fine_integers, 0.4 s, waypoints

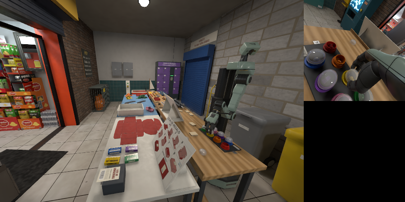R 320 -469 54, 0 0 -100, 46 -89 0, 42, tips 19 25 149, 31 85 150, 8 86 150, -13 51 68. Base. Camera 1046 -1124 565, -95 14 -28, 14 99 2
32036,-46863,5364,-30532,-7350,17,4155,1933,2493,14868,3142,8513,15011,778,8602,14969,-1348,5119,6800,0,0,0

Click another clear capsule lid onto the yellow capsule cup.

32012,-46879,3576,-30521,-7349,13,2612,2257,6343,13641,2934,6498,14504,683,6647,14320,-1348,5220,6701,13,3,-4
